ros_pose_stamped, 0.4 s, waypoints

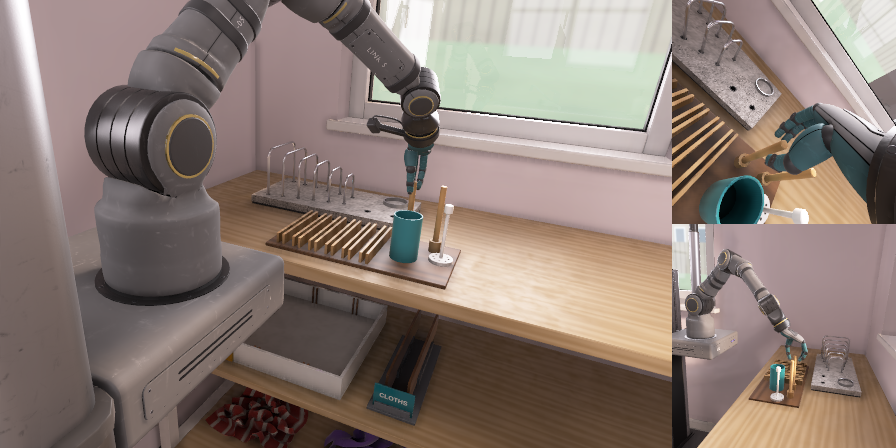R 562 -175 139, -1 0 -100, 100 0 -1, 26, tips 13 20 105, 20 58 106, 6 59 105. Base. Camera -306 -359 388, 87 34 -37, 39 -92 6
pose: {position: {x: 0.5618, y: -0.1749, z: 0.1392}, orientation: {x: -0.707, y: -0.707, z: 0.002, w: 0.002}}
gripper: {position: 0.0262}
thumb: {thumb_x: 0.0128, thumb_y: 0.0198, thumb_z: 0.1046}
index: {index_x: 0.0200, index_y: 0.0582, index_z: 0.1057}
middle: {middle_x: 0.0055, middle_y: 0.0591, middle_z: 0.1053}
base: {forward: 0.0000, left: 0.0000, turn_left: 0.000}

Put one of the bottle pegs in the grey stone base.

pose: {position: {x: 0.5617, y: -0.1746, z: 0.1392}, orientation: {x: -0.707, y: -0.707, z: 0.002, w: 0.002}}
gripper: {position: 0.0166}
thumb: {thumb_x: 0.0129, thumb_y: 0.0270, thumb_z: 0.1036}
index: {index_x: 0.0190, index_y: 0.0552, index_z: 0.1047}
middle: {middle_x: 0.0041, middle_y: 0.0553, middle_z: 0.1043}
base: {forward: -0.0001, left: 0.0000, turn_left: 0.000}
